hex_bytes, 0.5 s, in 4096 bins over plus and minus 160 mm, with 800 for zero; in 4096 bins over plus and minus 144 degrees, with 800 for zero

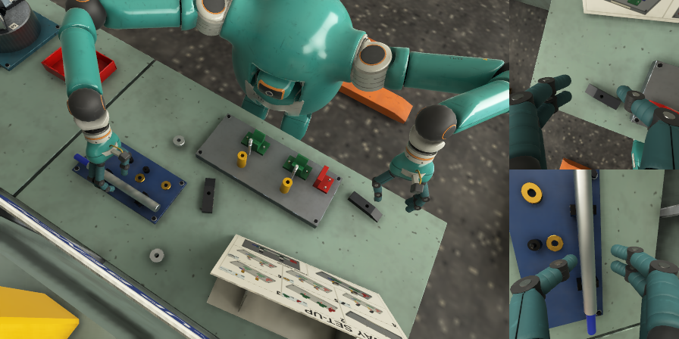R -295 833 350, 5 94 -32, -49 -26 -83, 42, tips 0 -30 146, 12 29 146, -12 29 146. L 415 731 275, 4 93 -36, -96 14 26, 57, tips 0 38 145, 12 -37 147, -12 -37 146. Camera 1766, 8 90 42, 100 -9 0

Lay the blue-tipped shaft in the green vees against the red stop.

76D7829B180480280BCFE8008647FF8007AF7FF8007B67FF8008008008008008008B5800800800800800800800800800
